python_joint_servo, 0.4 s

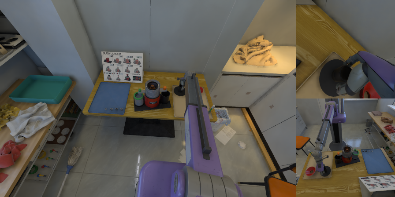R joints 7 77 295 5 -51 -11, 871 -74 800, -19 -1 -98, 98 3 -19, 59, tips 15 10 122, 24 85 123, 6 85 123, -9 31 78, -18 32 70. Torso joints 694. Base. Head 5 52. Camera 32 177 1667, 61 5 -79, 9 -100 0
arm.servo_j([0.121, 1.342, 0.295, 0.086, -0.894, -0.193])
arm.gripper.move(0.059)
arm.move_thumb(0.015, 0.010, 0.122)
arm.move_index(0.024, 0.085, 0.123)
arm.move_middle(0.006, 0.085, 0.123)
arm.move_ring(-0.009, 0.031, 0.078)
arm.move_little(-0.018, 0.032, 0.070)
torso.move(0.694)
base.move(0.000, 0.000, 0.000)
head.move(0.089, 0.912)

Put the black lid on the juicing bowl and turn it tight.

arm.gripper.move(0.036)
arm.move_thumb(0.015, 0.023, 0.122)
arm.move_index(0.024, 0.075, 0.123)
arm.move_middle(0.006, 0.073, 0.123)
arm.move_ring(-0.009, 0.031, 0.077)
arm.move_little(-0.018, 0.032, 0.071)
head.move(0.087, 0.912)
